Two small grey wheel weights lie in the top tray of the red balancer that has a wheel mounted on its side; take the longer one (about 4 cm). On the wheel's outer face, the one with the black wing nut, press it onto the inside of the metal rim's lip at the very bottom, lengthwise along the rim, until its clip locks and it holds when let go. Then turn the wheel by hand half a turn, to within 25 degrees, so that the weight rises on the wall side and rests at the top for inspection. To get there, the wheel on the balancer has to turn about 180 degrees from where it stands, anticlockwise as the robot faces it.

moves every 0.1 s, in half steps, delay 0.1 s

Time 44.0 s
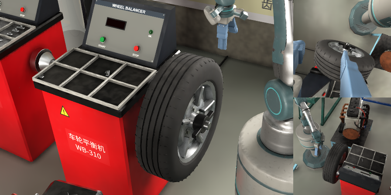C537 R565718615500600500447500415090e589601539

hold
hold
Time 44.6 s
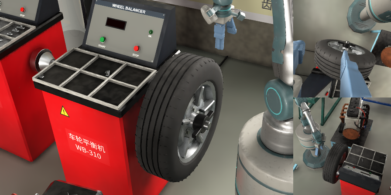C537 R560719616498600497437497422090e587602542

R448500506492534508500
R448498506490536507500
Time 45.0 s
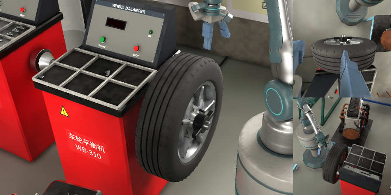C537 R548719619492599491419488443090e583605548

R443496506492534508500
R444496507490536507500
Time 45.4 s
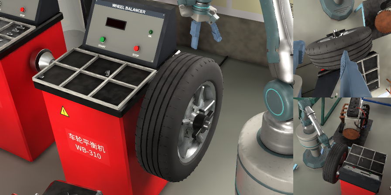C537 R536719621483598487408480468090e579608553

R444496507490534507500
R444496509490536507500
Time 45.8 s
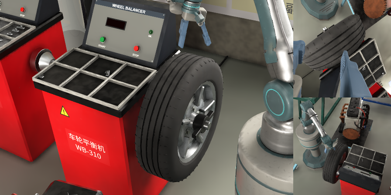C537 R523719624475596484404474495090e576611557

R445502511488534508500
R446502513488534508500
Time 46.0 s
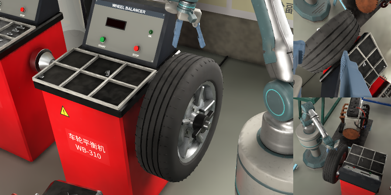C537 R517719625471594483404472509090e574614560

R447502511487534506500
R447504511487534506500
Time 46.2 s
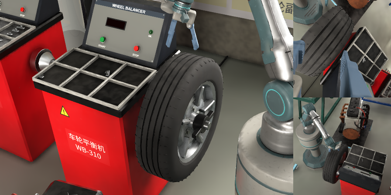C537 R511720627466593482407471523090e571616562

R447508511487536506500
R447510511487536506500
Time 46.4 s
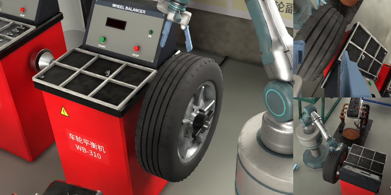C537 R505721628462591483412471537090e569618564

R449510510487534506500
R449510512485534506500
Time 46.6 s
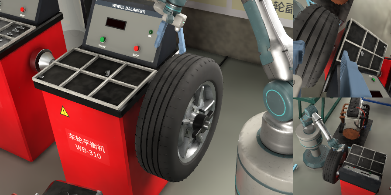C537 R500723630458589483418471550090e567620566

R449514512485534504500
R451516510485532504500
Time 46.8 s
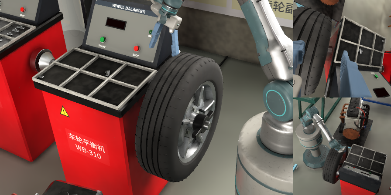C537 R494724632455588483426474562090e565623568

R451520510485532504500
R453520511485534506500
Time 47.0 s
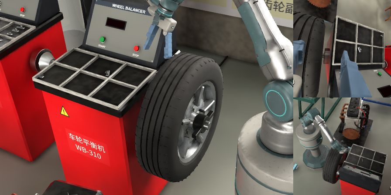C537 R489727633452586484435477572090e562626570

R453524511485534504500
R455524509485534504500
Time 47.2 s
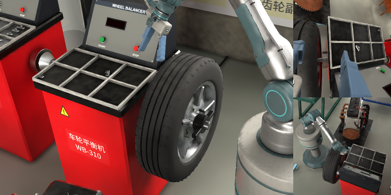C537 R483730635448584485445481581090e560629572

R455528509485534504500
R457530510485534504500
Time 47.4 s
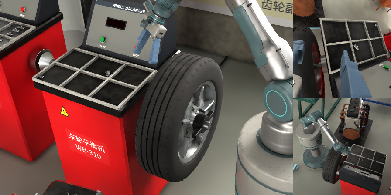C537 R478733636445583487457485589090e558632574

R457532510483532505500
R457532510483532505500
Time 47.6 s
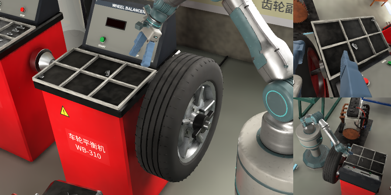C537 R473737637442581488468491594090e555635575

R458534512484534502500
R459534509484534502500
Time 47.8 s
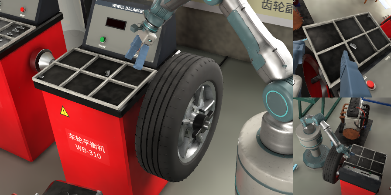C537 R469741639440580491481497598090e553639577

R459536509485534504500
R459536509485532504500
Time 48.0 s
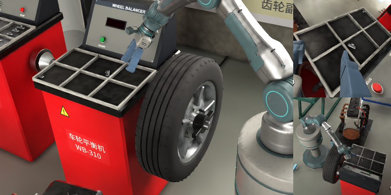C537 R464746640438578493494503600090e550642578

R461534509485530504500
R467528507487526504500
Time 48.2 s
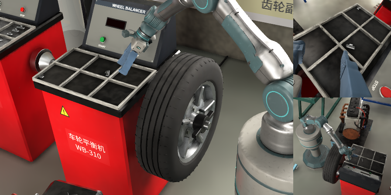C537 R460750642436577496505510599090e547646579

R474522505490520503500
R482514503492514502500
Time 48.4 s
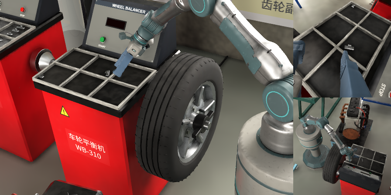C537 R456753643435576498513514598090e545649580

R492506500497508503500
R498500499
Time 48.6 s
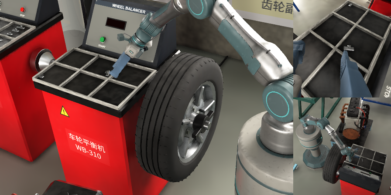C537 R455754643435576499516516597090e545650580

hold
hold
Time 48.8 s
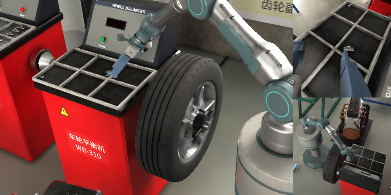C537 R455754643434575499516516597090e545650580

hold
R501496498
R501494496
hold
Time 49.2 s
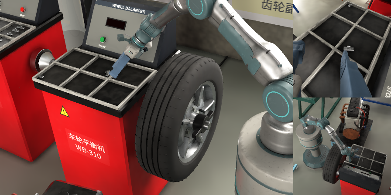C537 R455754643434575499516516597090e545650580

hold
R501496498
hold
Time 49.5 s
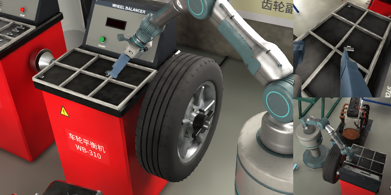C537 R455753643434575499516516597090e545650580

R499496496
R481500493502498499500
R460502490504496499500
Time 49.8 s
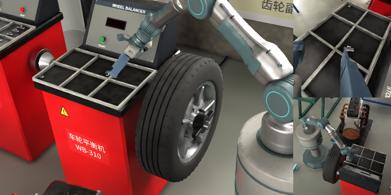C537 R454754643434576499516515598090e544651580

R449506489504496499500
R452504491502496499500
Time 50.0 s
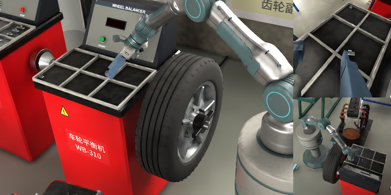C537 R448755642435576499514514598090e541654579

R467508493502496499500
R482510495
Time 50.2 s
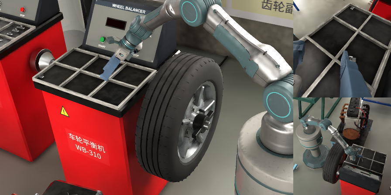C537 R444756641436576498513513598090e539657579

R495506495
hold
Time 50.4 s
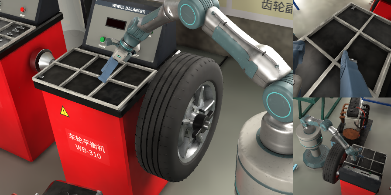C537 R443757641435576498512513598090e538658579

R501496498
hold
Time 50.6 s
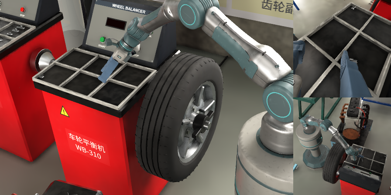C537 R443757641435576498512513598090e538658579

hold
R499500498
R499502496
R501504496
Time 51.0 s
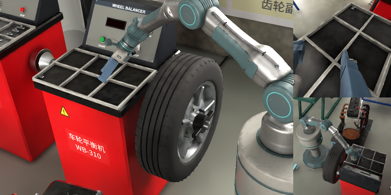C537 R443757641435576498512513598090e538658579

R501506498
R501506498
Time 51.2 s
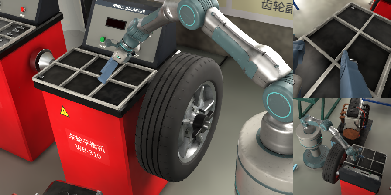C537 R442758641435576498512513598090e537659579

R501506498
R501506498
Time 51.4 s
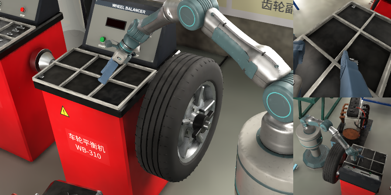C537 R442759641435576498512513598090e537659580

R501506498
R501504498
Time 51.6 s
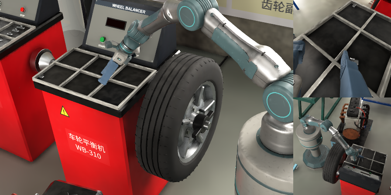C537 R443760641435576498512513598090e537660580

R501504498
R501496498
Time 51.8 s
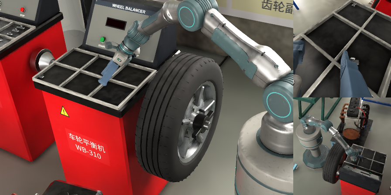C537 R443761641435576498512513598090e537660580

hold
hold
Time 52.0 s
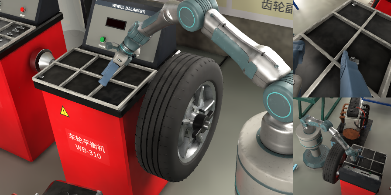C537 R443761641435576498512513598090e537660580

hold
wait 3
R501496502
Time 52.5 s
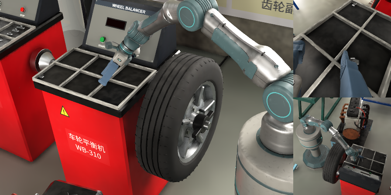C537 R443761641435576498512513598090e537660580

R500494506
R498494515
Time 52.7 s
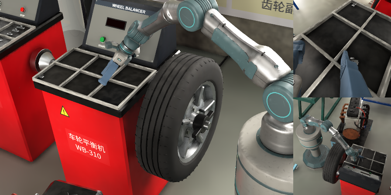C537 R442760642435576498512513598090e537661580

R498496521
R496498524
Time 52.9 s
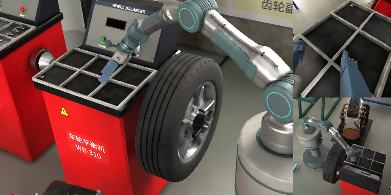C537 R442760645435576498512513598090e537663581

R496498524
R498496515
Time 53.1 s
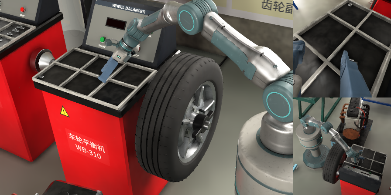C537 R442760648435576498512513598090e537666583

R500496508
hold
